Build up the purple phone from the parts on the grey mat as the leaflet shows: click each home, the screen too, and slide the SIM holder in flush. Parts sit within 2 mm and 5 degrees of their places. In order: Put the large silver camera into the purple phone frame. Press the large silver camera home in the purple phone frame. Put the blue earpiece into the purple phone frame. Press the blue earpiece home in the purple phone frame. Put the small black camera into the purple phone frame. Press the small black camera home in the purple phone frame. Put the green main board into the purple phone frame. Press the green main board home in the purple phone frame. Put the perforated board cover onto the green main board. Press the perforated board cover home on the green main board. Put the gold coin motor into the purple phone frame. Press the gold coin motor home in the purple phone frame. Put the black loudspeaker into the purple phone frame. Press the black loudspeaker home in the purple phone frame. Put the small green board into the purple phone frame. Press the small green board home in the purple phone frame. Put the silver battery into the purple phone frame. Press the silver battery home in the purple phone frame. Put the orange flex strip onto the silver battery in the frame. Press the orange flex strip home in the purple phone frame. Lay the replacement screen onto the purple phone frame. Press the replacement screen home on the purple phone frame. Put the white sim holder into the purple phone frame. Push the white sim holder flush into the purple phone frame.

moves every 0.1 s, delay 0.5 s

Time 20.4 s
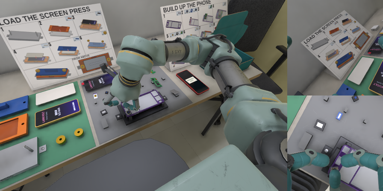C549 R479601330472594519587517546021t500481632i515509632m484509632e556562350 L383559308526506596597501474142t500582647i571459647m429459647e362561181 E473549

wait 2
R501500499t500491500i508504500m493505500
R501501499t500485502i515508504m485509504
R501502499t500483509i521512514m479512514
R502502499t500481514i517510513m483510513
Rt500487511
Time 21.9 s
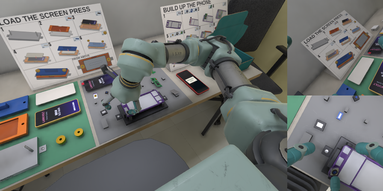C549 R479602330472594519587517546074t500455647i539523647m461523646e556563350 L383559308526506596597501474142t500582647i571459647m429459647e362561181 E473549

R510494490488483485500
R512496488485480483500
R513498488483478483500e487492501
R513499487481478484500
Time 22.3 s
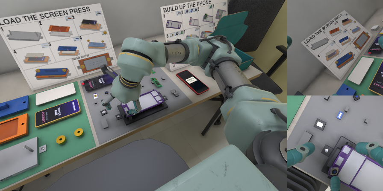C549 R479601329474595516586515549075t500455647i539523647m461523646e555562350 L383559308526506596597501474142t500582647i571459647m429459647e362561181 E473549

R513500488481479485500
R512501489482481487500
R510502491484484490500
R508504492487488493500
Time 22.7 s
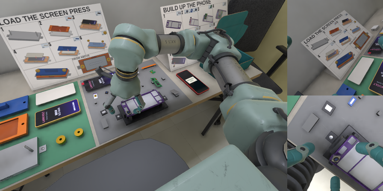C549 R483600326490599497576509564075t500455647i539523647m461523646e553558350 L383559308526506596597501474142t500582647i571459647m429459647e362561181 E473549

R506504494490491495500
R505504496
hold
R502500499
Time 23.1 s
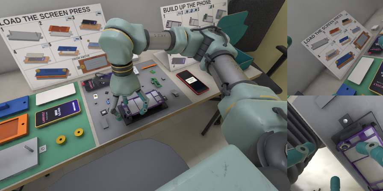C549 R487601321508597477562513577075t500455647i539523647m461523646e549557351 L383559308526506596597501474142t500582647i571459647m429459647e362561181 E473549

hold
R501499500500500500500
hold
hold
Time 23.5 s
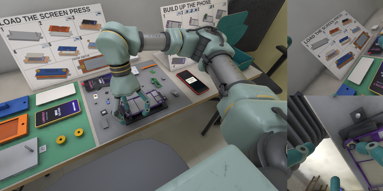C549 R488602320515594469557517581075t500455647i539523647m461523646e548557351 L383559308526506596597501474142t500582647i571459647m429459647e362561181 E473549

R501502499
R501504499
R501506498500500499500
R501505498
R502503497
R503502495
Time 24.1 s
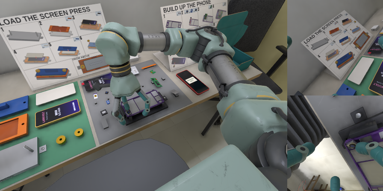C549 R488603320515594469557518581075t500455647i539523647m461523646e548557351 L383559308526506596597501474142t500582647i571459647m429459647e362561181 E473549

R504502494
R504502494
R504502495
hold
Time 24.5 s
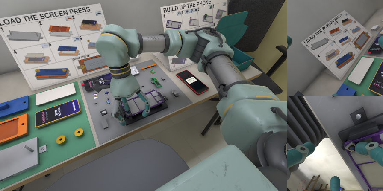C549 R488604320515594470557517581074t500455647i538523646m461523646e548558351 L383559308526506596597501474142t500582647i571459647m429459647e362561181 E473549

R503502497499499499500i499498501
Ri498497501
hold
hold
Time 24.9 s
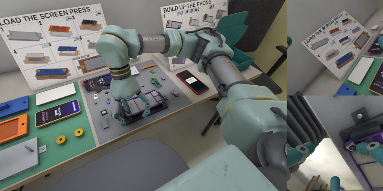C549 R489604319515594470557516581075t500455647i540524646m461523646e548558351 L383559308526506596597501474142t500582647i571459647m429459647e362561181 E473549

R501495499500500502500i497496501
R498489500503501506500
R492487504507501513500i497496501
R487488508512502520500i499500500
R484493510515502524500i501502500
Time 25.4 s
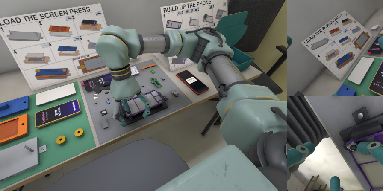C549 R489604319515594471556516581076t500455647i541524646m461523646e548558351 L383559308526506596597501474142t500582647i571459647m429459647e362561181 E473549

R483497511516503526500
R484499511515503524500
R486501509514502522500e519520496
R489503507511501517500
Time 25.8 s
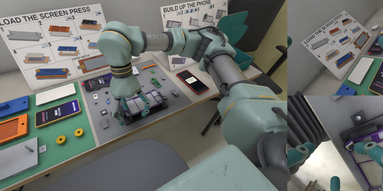C549 R486601320504597477555517582073t500455647i538520647m461523646e550557351 L383559308526506596597501474142t500582647i571459647m429459647e362561181 E473549

R492504505508501513500
R496503503505501508500
hold
hold
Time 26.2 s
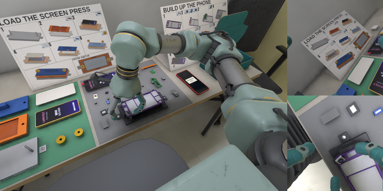C549 R480601324478597494553517583074t500455647i539522647m461523646e557561350 L383559308526506596597501474142t500582647i571459647m429459647e362561181 E473549

hold
hold
R500500499
R500501499
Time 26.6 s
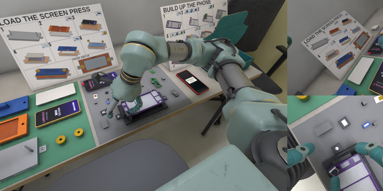C549 R477602326466594502552517584074t500455647i539522647m461523646e560566349 L383559308526506596597501474142t500582647i571459647m429459647e362561181 E473549

R499503499
R500504499
R500504500
R501504500
R501504500
R501505499
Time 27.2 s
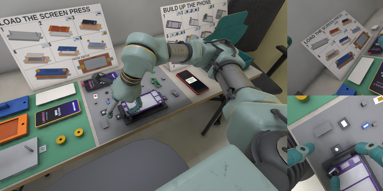C549 R477602326466594502552517584074t500455647i539522647m461523646e560566349 L383559308526506596597501474142t500582647i571459647m429459647e362561181 E473549

R501506499m499500501
R501507499
R500507499
Rm497501502
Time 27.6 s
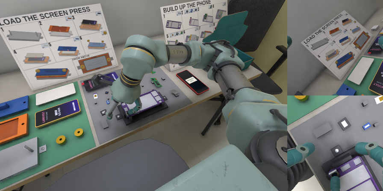C549 R477604326466594502552517584074t500455647i539522647m462522646e560567349 L383559308526506596597501474142t500582647i571459647m429459647e362561181 E473549

Rm495502503
R499506500
Rm494503504
Rm493503504
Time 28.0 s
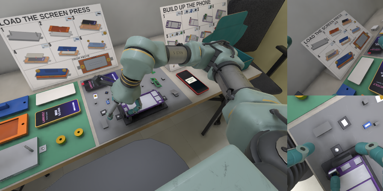C549 R477604326467594502552516584072t500455647i539522647m464521645e559567349 L383559308526506596597501474142t500582647i571459647m429459647e362562181 E473549

hold
R499507499m492504504
hold
R499508499m491505503
R499509499m490506503
hold
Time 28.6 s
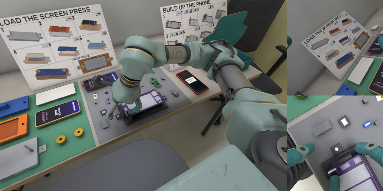C549 R477604326468595502552516584072t500455647i539522647m464520646e559566349 L383559308526506596597501474142t500582647i571459647m429459647e362562181 E473549

R499510499m489506503
Rm488507503
hold
Rm487508503
hold
Rm486508503
Rm486509503
R499504499m485509503
R499495499
R500491499m485509502
R502491500
R504494500
R504497499m497500499
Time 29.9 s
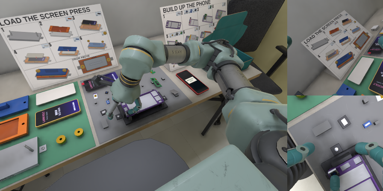C549 R477604326469595502552515584072t500455647i539522647m463521646e559566349 L383559308526506596597501474142t500582647i571459647m429459647e362562182 E473549

Rm500498499
Rm505495499
R501499500m508495499
Rm508495499
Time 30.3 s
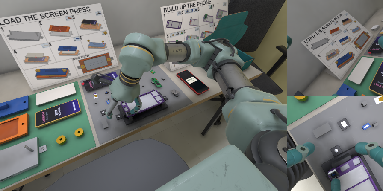C549 R477602326467594502552516584081t500455647i539522647m452529649e560565349 L383559308526506596597501474142t500582647i571459647m429459647e362561181 E473549

Rm506497499
hold
hold
hold
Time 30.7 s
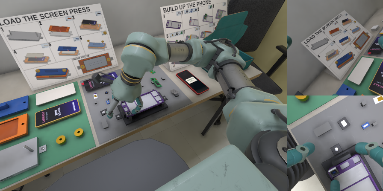C549 R477602326466594502552517584080t500455646i539522647m453526648e560565349 L383559308526506596597501474142t500582647i571459647m429459647e362561181 E473549

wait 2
R501501500
R501502500
R501504500
R501504500
R501504500
R501504499
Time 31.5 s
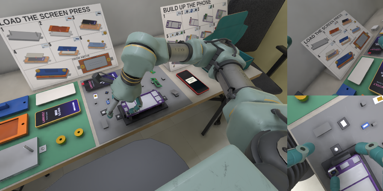C549 R477602326466594502552517584074t500455646i539522647m460523646e560565349 L383559308526506596597501474142t500582647i571459647m429459647e362561181 E473549

R501505499
R501505499
R501505499
R501505500
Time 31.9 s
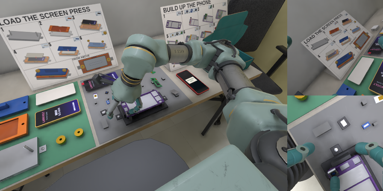C549 R477604326466594502552517584074t500455646i539522647m460523646e560566348 L383559308526506596597501474142t500582647i571459647m429459647e362561181 E473549

hold
R501503500m496503502
Rm495504502
hold
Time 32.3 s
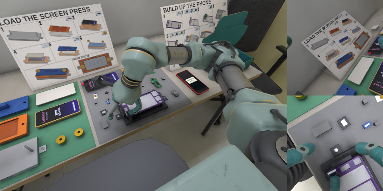C549 R477605326466594502552516584072t500455646i539522647m463521646e560567348 L383559308526506596597501474142t500582647i571459647m429459647e362561181 E473549

Rm494505502
Rm493506502
R501504499
Rm492507502
R501505500m491507502
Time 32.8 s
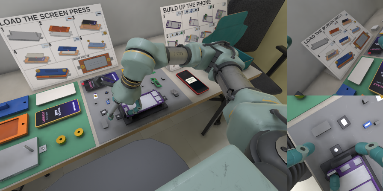C549 R477605326467594502552516584071t500455647i539522647m464520646e560567349 L383559308526506596597501474142t500582647i571459647m429459647e362562181 E473549

R501506500m491507502
R501507500m490508502
Rm489508502
Rm489509502
Rm488509502
Rm487510503
hold
Rm486511502
Rm485511502
R502508500m485512502
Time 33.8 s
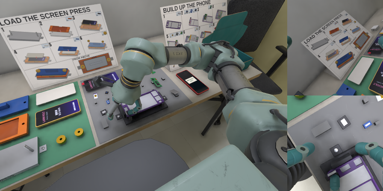C549 R477605327468595503552516584071t500455647i539522647m464520646e560567349 L383559308526506596597501474142t500582647i571459647m429459647e362562181 E473549

Rm484512502
R502509500m484513502
Rm483513502
R502510500m482514502
Rm481514501
Rm481515501
Rm480515501
R501510500m479516501
hold
Rm478517501
Rm478517501
R502508500m477517501
R502499499m477518500
R502490499m476518500
R503488497
R504489496499500502500m480516499
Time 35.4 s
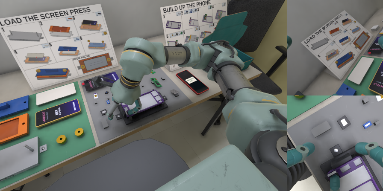C549 R477606327468595503553515584072t500455647i539522647m464521646e559567349 L383559308526506596597501474142t500582647i571459647m429459647e362562182 E473549

R503494495m487509498
Rm494503499
Rm498499499
Rm501495500
Rm503492500
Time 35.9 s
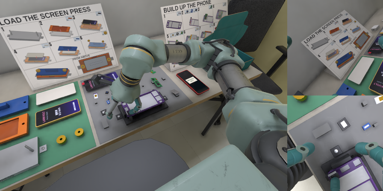C549 R477603326467594502552516584084t500455647i539522647m451533648e560565349 L383559308526506596597501474142t500582647i571459647m429459647e363561181 E473549

Rm505488500
Rm508489500
Rm509492499
hold
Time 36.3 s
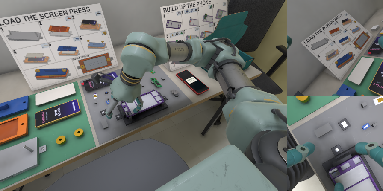C549 R477602325466594502552517584087t500455646i539522647m449539647e560565349 L383559308526506596597501474142t500582647i571459647m429459647e362561181 E473549

R497495499m505498500
R492492498m502499500
R485492497
R482494496
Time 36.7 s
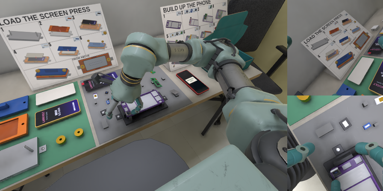C549 R477602325466594502552517584079t500455646i539522647m455526647e560565349 L383559308526506596597501474142t500582647i571459647m429459647e362561181 E473549

R482497495
R485499495
R491502497
R497504499500500501500
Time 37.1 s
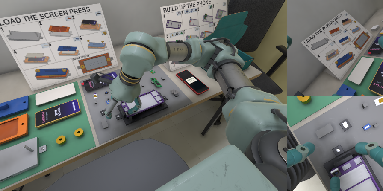C549 R475601325466594502552517584074t500455646i539522647m461523647e557564349 L383559308526506596597501474142t500582647i571459647m429459647e362561181 E473549

R501504500
R503504500
R503503500
R503502501
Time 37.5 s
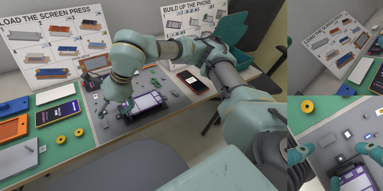C549 R469600323466594502552517584074t500455646i539522647m461523646e551564350 L383559308526506596597501474142t500582647i571459647m429459647e362561181 E473549

R504501501
R504501501
R504500501
R504499501
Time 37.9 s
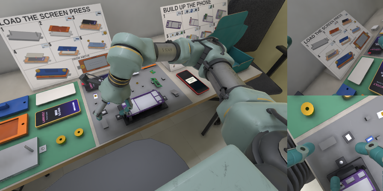C549 R469602323465594502552518584074t500455646i539522647m461523646e551565350 L383559308526506596597501474142t500582647i571459647m429459647e362561181 E473549

R505495501
R505492501
R508492502
R509494503e507500499
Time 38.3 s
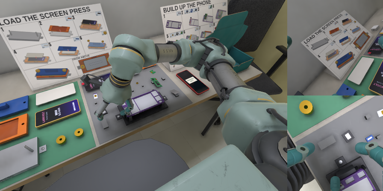C549 R470602324465594502552518584074t500455646i539522647m461523646e552566350 L383559308526506596597501474142t500582647i571459647m429459647e362561181 E473549

R509496503
hold
hold
hold
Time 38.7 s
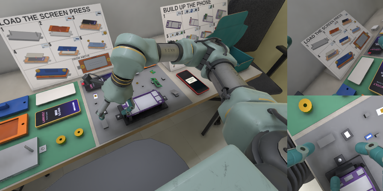C549 R471601324465594502552518584074t500455646i539522647m461523646e554564350 L383559308526506596597501474142t500582647i571459647m429459647e362561181 E473549

hold
R500502497
R499505494
R499506494
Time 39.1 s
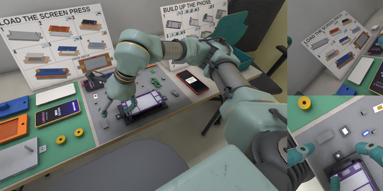C549 R473600325465594502552518584074t500455646i539522647m461523646e556565349 L383559308526506596597501474142t500582647i571459647m429459647e362561181 E473549

R500506496
R501504499
R502504500
R503502501
R503502501
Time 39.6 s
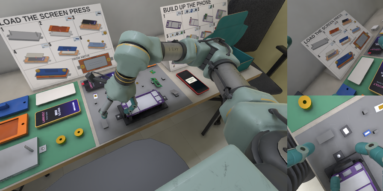C549 R473602324466594502552518584074t500455646i539522647m461523646e555566349 L383559308526506596597501474142t500582647i571459647m429459647e362561181 E473549

R503501501
R504501501
R504500501
R505499501
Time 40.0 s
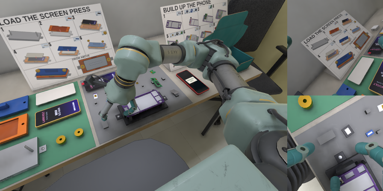C549 R473603324465594502552518584074t500455646i539522647m461523646e555567349 L383559308526506596597501474142t500582647i571459647m429459647e362561181 E473549

R505495501
R506493501m498502501
R508492502
R511494502
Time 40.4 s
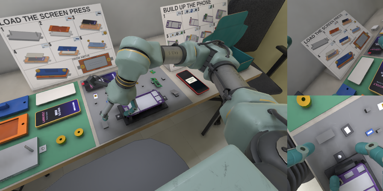C549 R473604324465594502552518584073t500455646i539522647m462521646e556567349 L383559308526506596597501474142t500582647i571459647m429459647e362561181 E473549

R513497502
R513498501m501500500
R510499500
hold
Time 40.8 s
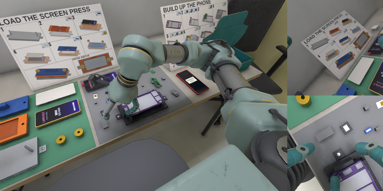C549 R475602325465594502552518584074t500455646i539522647m460523647e558566349 L383559308526506596597501474142t500582647i571459647m429459647e362561181 E473549

R503499500
hold
hold
R500499500
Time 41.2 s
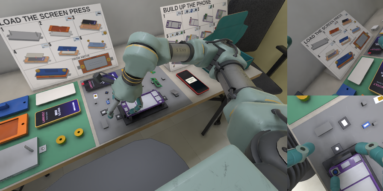C549 R478602325465594502552518584074t500455647i539522647m461523647e562566348 L383559308526506596597501474142t500582647i571459647m429459647e362561181 E473549

R498500500
R496501500
R494502500
R495503500
R497503500
R500504500
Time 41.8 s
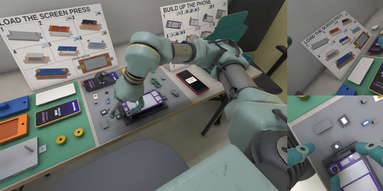C549 R479602326465594502552518584074t500455647i539522647m461523647e562566348 L383559308526506596597501474142t500582647i571459647m429459647e362561181 E473549

R501504500
R501505499
R501507499
R500508500
